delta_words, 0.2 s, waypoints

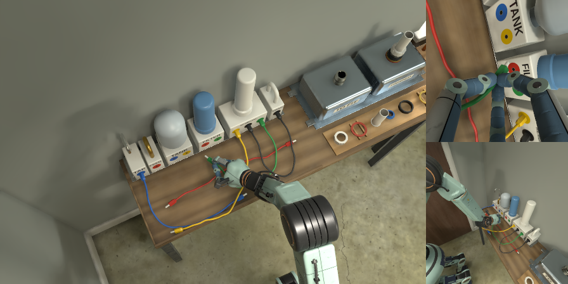R 5 1321 436, -63 59 51, 32 -40 86, 3, tips 0 -8 146, 7 4 144, -9 7 147. Base. Camera 1414, 0 93 36, 100 1 0

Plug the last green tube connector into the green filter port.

R right 17 down 10 away 17 tipaway 1 cw 9 tipleft 1 close 3t500504498i499499499m506495496 B500500500
